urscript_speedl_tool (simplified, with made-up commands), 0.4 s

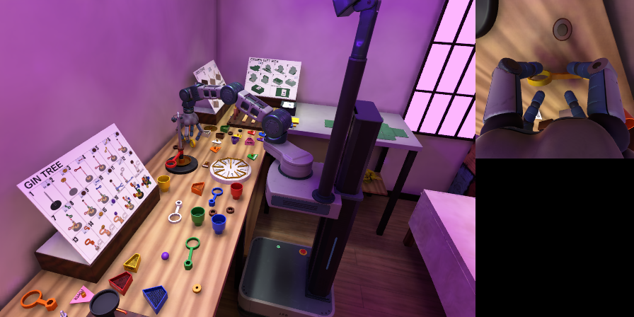R -251 750 1481, -1 100 0, 8 0 100, 66, tips 0 -43 158, 43 0 158, 0 42 157, -43 0 157. Base. Camera 802, 2 51 86, 100 -4 0

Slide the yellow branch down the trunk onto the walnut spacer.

speedl(in_tool([-0.045, 0.041, -0.005, 0.00, 0.00, 0.00]), a=5)
rq_move(150)
set_thumb([0.000, 0.000, 0.000])
set_index([0.000, 0.000, 0.000])
set_middle([0.000, 0.000, 0.000])
set_ring([0.000, 0.000, 0.000])
set_base([0.000, 0.000, 0.000])
